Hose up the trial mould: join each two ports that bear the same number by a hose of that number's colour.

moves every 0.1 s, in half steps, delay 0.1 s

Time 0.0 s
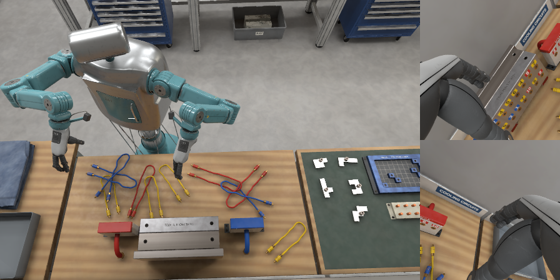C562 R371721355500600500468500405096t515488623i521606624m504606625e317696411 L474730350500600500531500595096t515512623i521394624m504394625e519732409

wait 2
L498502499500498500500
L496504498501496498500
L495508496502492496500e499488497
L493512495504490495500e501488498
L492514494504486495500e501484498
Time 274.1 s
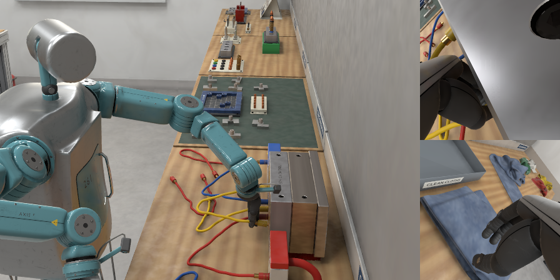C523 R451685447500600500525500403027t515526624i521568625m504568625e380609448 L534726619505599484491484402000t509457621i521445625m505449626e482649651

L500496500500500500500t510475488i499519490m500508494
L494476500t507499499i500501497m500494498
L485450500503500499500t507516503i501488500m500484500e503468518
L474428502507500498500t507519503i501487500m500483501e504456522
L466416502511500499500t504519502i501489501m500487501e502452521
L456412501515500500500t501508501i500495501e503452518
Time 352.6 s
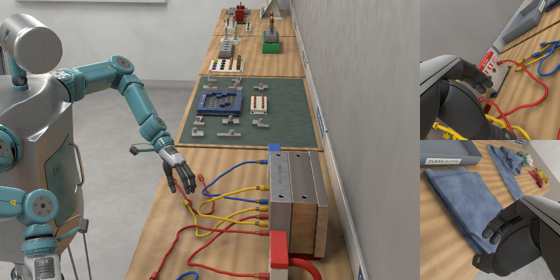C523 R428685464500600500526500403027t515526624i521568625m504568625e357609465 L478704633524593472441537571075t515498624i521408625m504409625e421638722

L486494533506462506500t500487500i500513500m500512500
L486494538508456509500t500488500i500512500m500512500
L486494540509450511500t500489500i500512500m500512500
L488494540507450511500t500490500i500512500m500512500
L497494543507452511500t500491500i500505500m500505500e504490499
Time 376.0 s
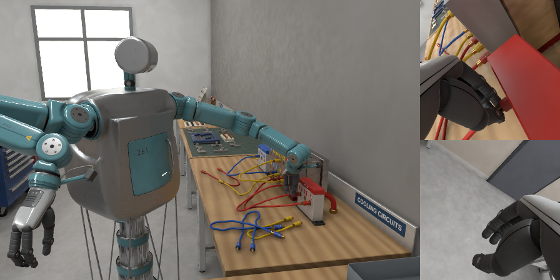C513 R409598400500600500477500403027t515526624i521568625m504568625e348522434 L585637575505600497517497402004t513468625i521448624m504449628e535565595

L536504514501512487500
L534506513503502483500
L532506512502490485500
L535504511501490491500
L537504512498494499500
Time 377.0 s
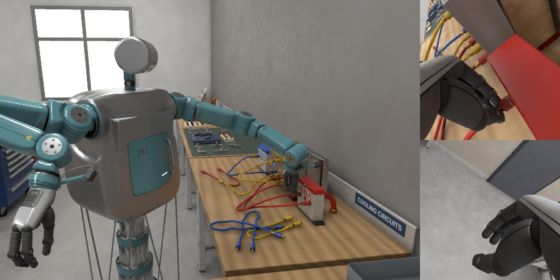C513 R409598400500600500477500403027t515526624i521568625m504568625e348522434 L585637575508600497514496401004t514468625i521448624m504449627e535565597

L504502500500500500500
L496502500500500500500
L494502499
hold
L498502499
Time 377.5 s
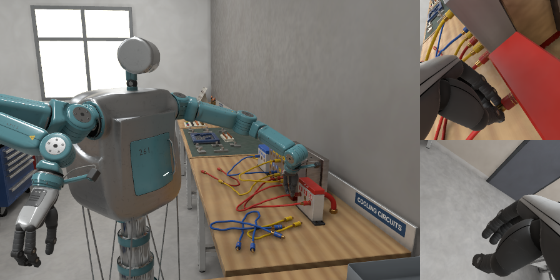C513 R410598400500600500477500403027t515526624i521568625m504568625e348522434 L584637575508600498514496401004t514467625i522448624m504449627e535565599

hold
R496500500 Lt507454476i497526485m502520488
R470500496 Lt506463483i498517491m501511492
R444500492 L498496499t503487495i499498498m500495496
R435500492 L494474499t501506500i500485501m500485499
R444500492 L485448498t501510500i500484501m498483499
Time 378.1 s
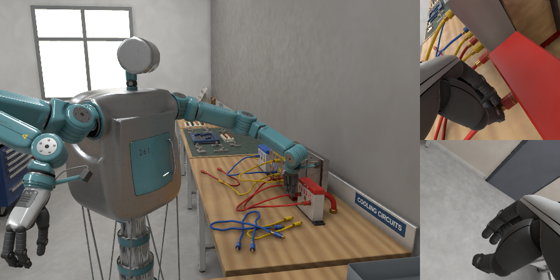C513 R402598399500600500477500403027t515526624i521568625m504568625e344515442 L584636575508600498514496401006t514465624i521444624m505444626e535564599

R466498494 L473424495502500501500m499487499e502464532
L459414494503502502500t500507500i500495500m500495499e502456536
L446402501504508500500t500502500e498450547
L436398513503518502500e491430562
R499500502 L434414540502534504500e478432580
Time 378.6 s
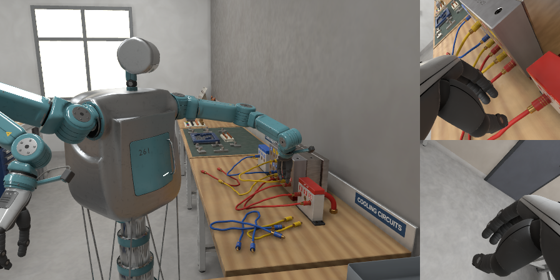C513 R397598398500600500477500403027t515526624i521568625m504568625e343512445 L574614575508600499510499400029t515475624i521431625m504431625e535552611

L436440565503550506500t500499500e460456599
L442462575503560506500e444476611
L448476576501562505500
L451482575501562505500
L451482575501562505500
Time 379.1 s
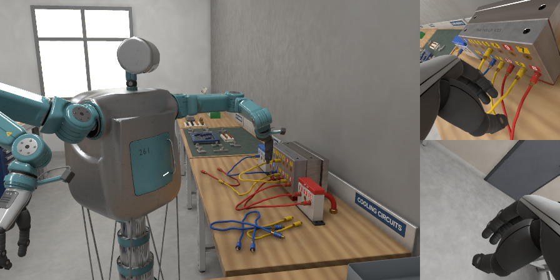C513 R396598398500600500477500403027t515526624i521568625m504568625e343512445 L559602592504600498463500407028t515475624i521432625m504431625e519545639

L451484575501560505500
L454488573502558504500
L468490558503548502500
L483492544503534502500
L496496523502518501500
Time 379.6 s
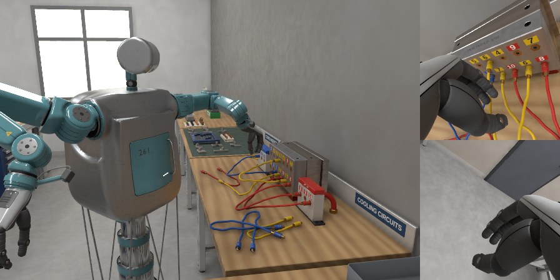C513 R396598398500600500477500403027t515526624i521568625m504568625e343512445 L548598609501600500423500436028t515475624i521432625m504431625e491546658

hold
hold
L500500500
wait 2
B500501502
B501504507
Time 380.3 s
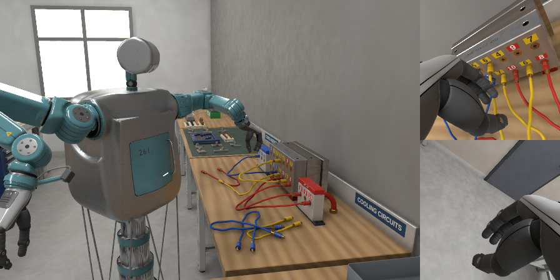C513 R396598398500600500477500403027t515526624i521568625m504568625e343512445 L548598612501600500420500440028t515475624i521432625m504431625e488546659

B502508515
B503512523
B503516531
B504519539
B505523546
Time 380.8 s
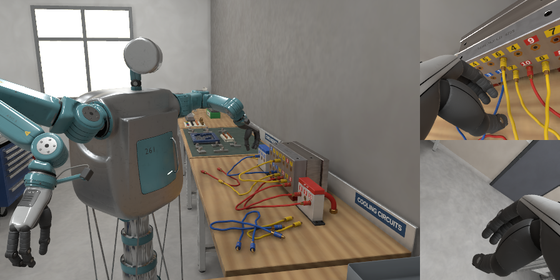C513 R413598401500600500485500401027t515526624i521568625m504568625e358512443 L546598626501600500425501434028t515475624i521432625m504431625e482546670

B505527552
B505530557
B506532563
B506535568
B506537573
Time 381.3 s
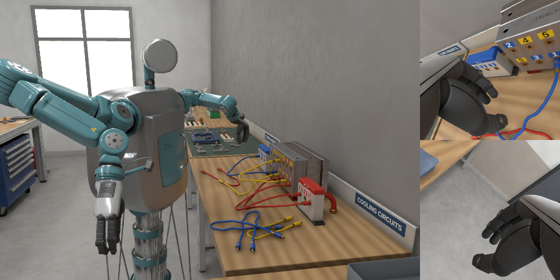C513 R454598415500600500507500400027t515526624i521568625m504568625e393512445 L536598663501600500441500419028t515475624i521432625m504431625e463546694

B506539576
B507541579
B507542581
B507542582
B507542582
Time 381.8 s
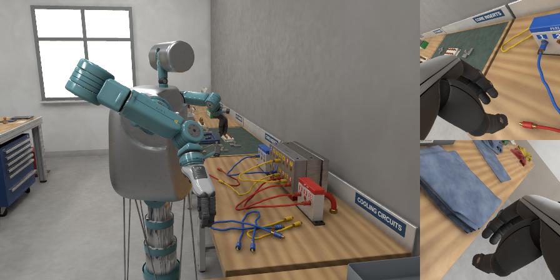C513 R504598448500600500536500407027t515526624i521568625m504568625e438512459 L509598709501600500467500405028t515475624i521432625m504431625e430546717

B507542582
B506542581
B506541580
B507539577
L498500499 B507537573
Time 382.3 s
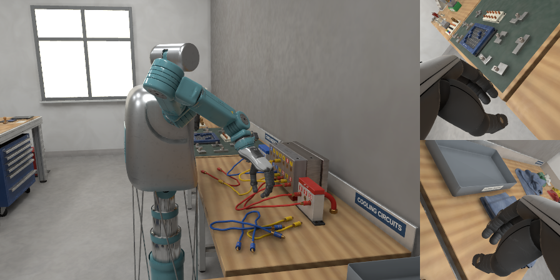C513 R543598496500600500563500422027t515526624i521568625m504568625e476512486 L468598746500600500498500400028t515475624i521432625m504431625e391546730

B506536569
B506533565
B505530560
B505527554
B505524547
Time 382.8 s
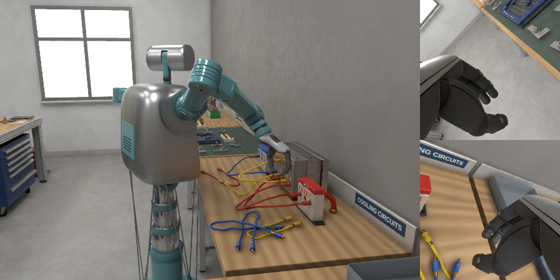C513 R563598542500600500580500440027t515526624i521568625m504568625e500512514 L428598766500600500523500403028t515475624i521432625m504431625e358546730

B504521540
B503517533
B503513525
B502509517
B501505509
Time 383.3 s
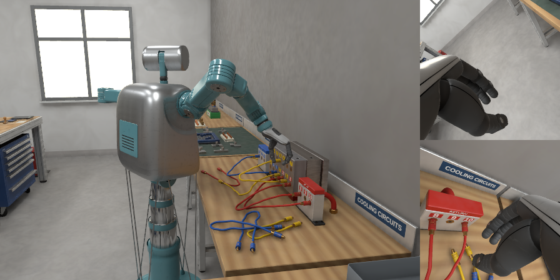C513 R568598567500600500587500451027t515526624i521568625m504568625e509512530 L406598772500600500535500406028t515475624i521432625m504431625e343546728

hold
hold
hold
hold
hold
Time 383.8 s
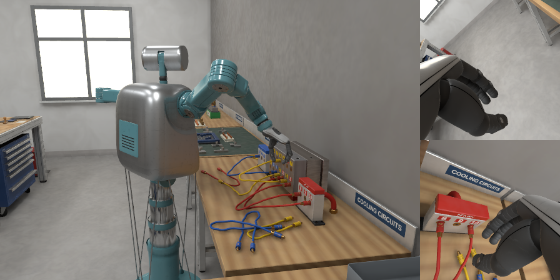C513 R569598569500600500588500452027t515526624i521568625m504568625e509512530 L404598772500600501536500407028t515475624i521432625m504431625e342546728

hold
hold
R505502526500494500500
R511506560501486498500
R514510594503480499500
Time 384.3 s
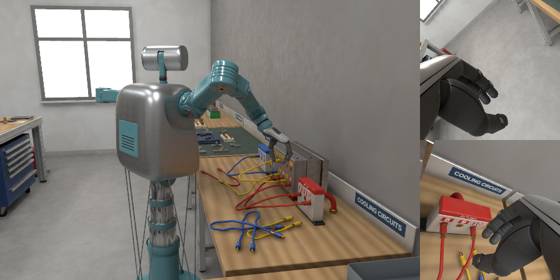C513 R570598575500600500590500456027t515526624i521568625m504568625e513515531 L404598772500600501536500407028t515475624i521432625m504431625e342546728

R514510618503476499500
R505510638503474499500
R491510648504474498500
R475510652504474498500
R459510655503476499500
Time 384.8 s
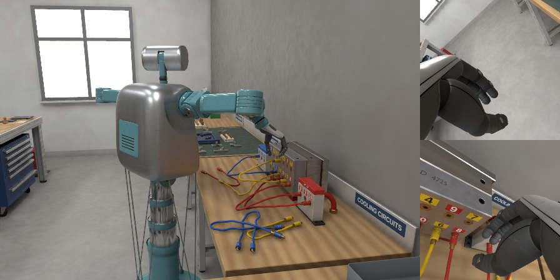C513 R569601610501600503597500477027t515526624i521568625m504568625e538545542 L404598772500600501536500407028t515475624i521432625m504431625e342546728

R441512651503476499500e572660638
R425512646503474499500e557608650
R413510635503474499500e552536647
R409510618504474500500e545486636
R408510597504474500500e534466623
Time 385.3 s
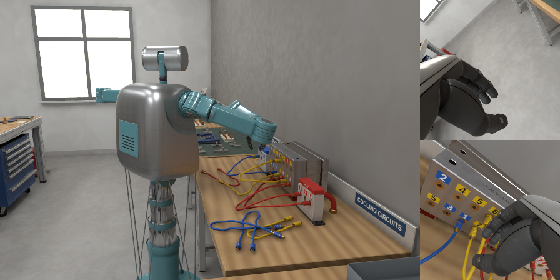C513 R550603647501600505600499500027t515526624i521568625m504568625e554567579 L404598773500600501536501407028t515475624i521432625m504431625e342546728

R409510583504474500500e520472616
R415510577502474501500e510470613
R424510578502474501500e501464608
R434510591503474502500e494450608
R446512607503474502500e484446609
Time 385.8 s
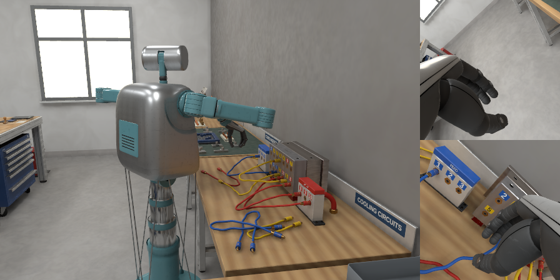C513 R529606670500600508597498523027t515526624i521568625m504568625e557557609 L404598772500600501536501407028t515475624i521432625m504431625e342545728

R455510608503476502500e475466597
R460508599503478502500e473490577
R464506592503480502500e471502564
R467506587503480502500e472504555
R470506578503482502500e472504546
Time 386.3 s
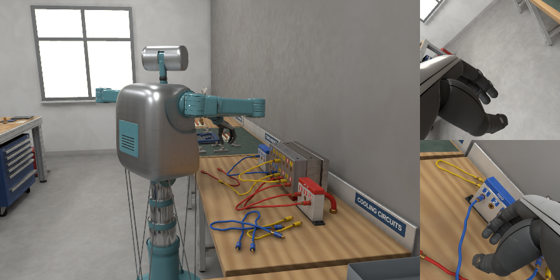C513 R518608696497600509591499542027t515526624i521568625m504568625e549553631 L404598772500600501536501407028t515475624i521432625m504431625e342546728

R475506562503486502500
R485502537
hold
R501500503
hold
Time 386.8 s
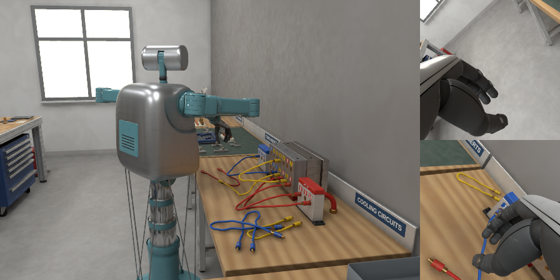C513 R515609705496599510588499547027t515526624i521568625m504568625e546553636 L404598772500600501536500407028t515475624i521432625m504431625e342545728

R500502500
R497522501
R496548502498500499500
R495568504
R494576506e485536510
R496578507501502498500
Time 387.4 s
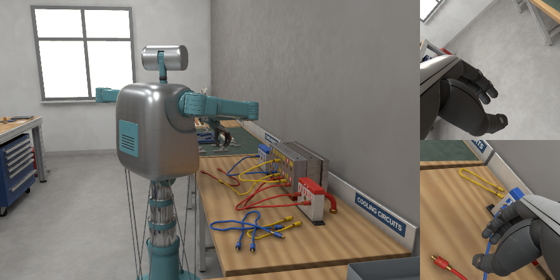C513 R514620705496599510588499547027t515526624i521568625m504568625e544560637 L404598773500600501536500407028t515475624i521432625m504431625e342545728

R496576507
R499574506500500500500
R499574506e482538503
R498574508e480536507
R496574507e478538506
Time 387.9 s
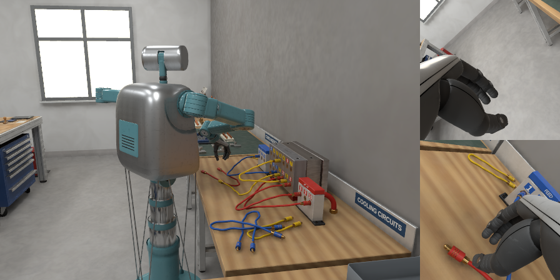C513 R513640707497600509588498547027t515526624i521568625m504568625e539571639 L404598772500600501536500407028t515475624i521432625m504431625e342546728

R497568505e477536503
R500556504e480530502
R498534503e487518502
R499514502
hold
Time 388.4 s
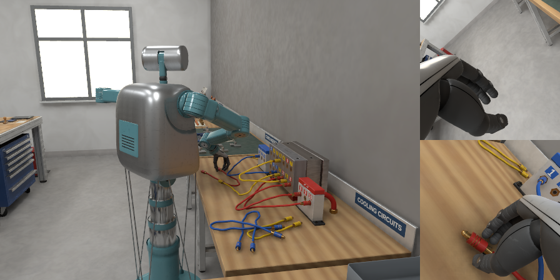C513 R513653709497599510588498547027t515526624i521568625m504568625e534577640 L404598772500600501536500407028t515475624i521432625m504431625e342546728

Rt500502500i500499500m500499500
Rt500506500i500495500m500496500
hold
Rt500506500i500495500m500496500
Rt500505500i500495500m500496501
Rt500505500i500495500m500496501
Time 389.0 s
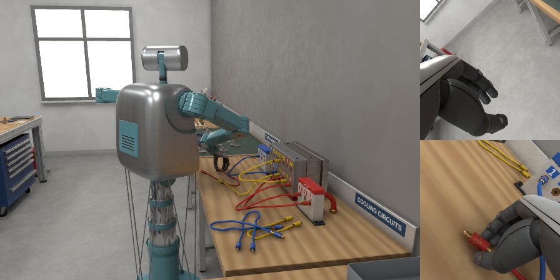C513 R513653709497599510588498547018t515530625i521563625m504564625e534577640 L404598772500600501536500407028t515475624i521432625m504431625e342546728

Rt500503500i500499500m500495500
Rt500500499m500495500
R498504499i500500499m500495500
Rt501506499i500496499m500499500
Rt502522493i499487496m500495498
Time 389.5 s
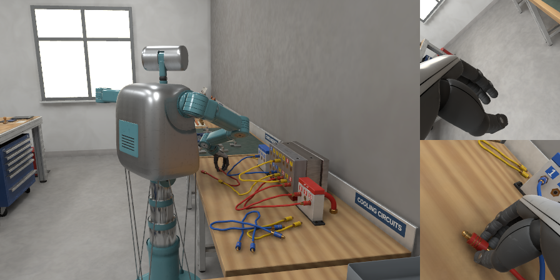C513 R513653709497599510588498547014t515530624i521562625m504558625e534577640 L404598772500600501536500407028t515475624i521432625m504431625e342546728

Rt504536485i499478491m501491495
Rt505541479i499473487m501487493
hold
R500506500
hold
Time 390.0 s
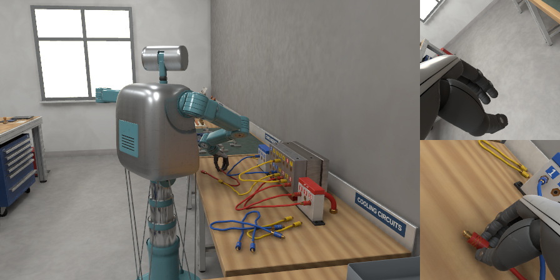C513 R513654709497599510588498547010t515535624i520561625m505558625e534577640 L404598772500600501536500407028t515475624i521432625m504431625e342546728

R501508498i500473487
hold
hold
R501486498
R501462498
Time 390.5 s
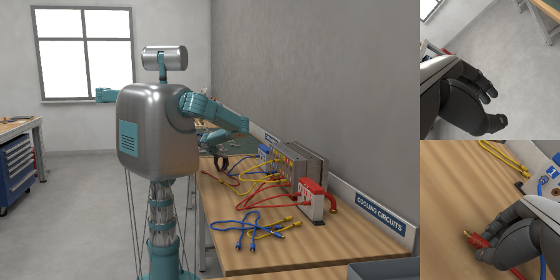C513 R513653709497599510588498547010t515534624i521560625m505558625e535577639 L404598772500600501536500407028t515475624i521432625m504431625e342546728

R502440501
R500430500e520460502
R501418498e522452502
R501404498501502503500e524448498
R502398492503504506500e527448490
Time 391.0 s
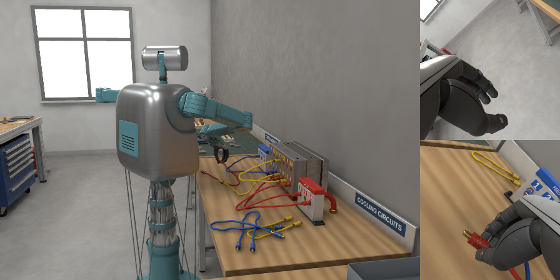C513 R513636708497599510588498547010t515534624i521560625m505558625e540567639 L404598773500600501536500407028t515475624i521432625m504431625e342546728

R504394486505504508500e528446484
R506386482507506509500e529446478
R508378479508508510500e530444473
R507374476508508510500e528444472
R508374475510508511500e524442472
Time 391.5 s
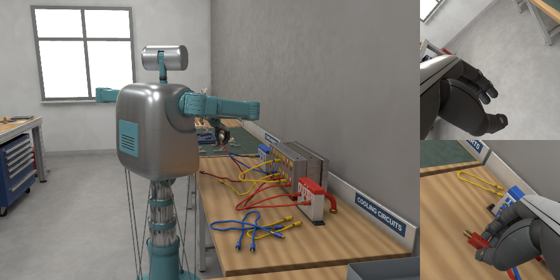C513 R514606704490598517591502542010t514534624i521560625m505558625e548552633 L404598773500600500536500407028t515475624i521432625m504431625e342546728

R508374475510510511500e518442473
R507372476510510511500e517436471
R507374476510508511500e512420468
R507376476508508510500e506402462 Le498498499
R507374476511510509500e501404459
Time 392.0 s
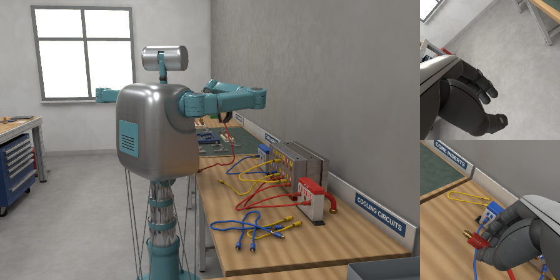C513 R516572698482594528593507535010t515534624i521560625m505558625e552533624 L404598773500600500536500407028t515475624i521432625m504431625e342545728

R506374474511510509500e497418459
R506376471510510511500e492418451
R504378465510512511500e489426452
R502384450511514509500e487430439
R497396431511514509500e487438427
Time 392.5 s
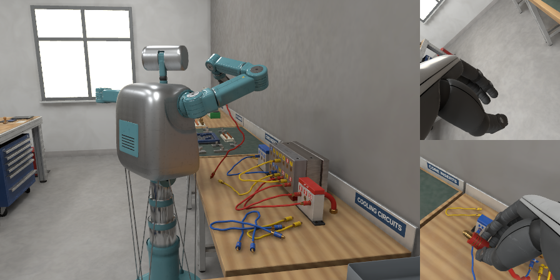C513 R517539690478589540596513526010t514534624i521560625m505558625e550512611 L404598773500600501536500407028t515475624i521432625m504431625e342546728

R491422406508514510500e485444407
R485450389507516509500e487462400
R480476377505516508500e494488408
R478494376502514508500
R484516386500514507500
